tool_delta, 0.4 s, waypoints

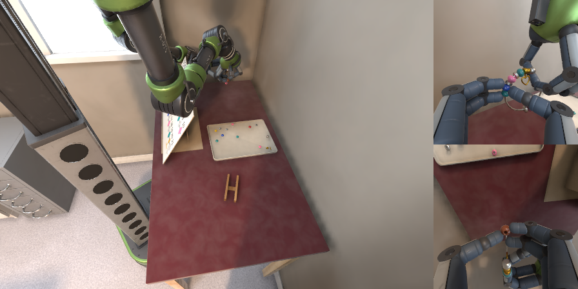R 65 540 853, -4 97 25, -99 0 -15, 5, tips 0 -12 129, 12 14 131, -12 6 130. L 63 522 916, 97 -5 -25, -24 20 -95, 5, tips 0 12 129, 12 -10 130, -12 -10 131. Base. Camera 732, 2 77 64, 100 -2 0

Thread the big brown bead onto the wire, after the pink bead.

R500499507500500501496t500503499i500497498m500500500 L500500501500500500495t500496498i500505497m500504498
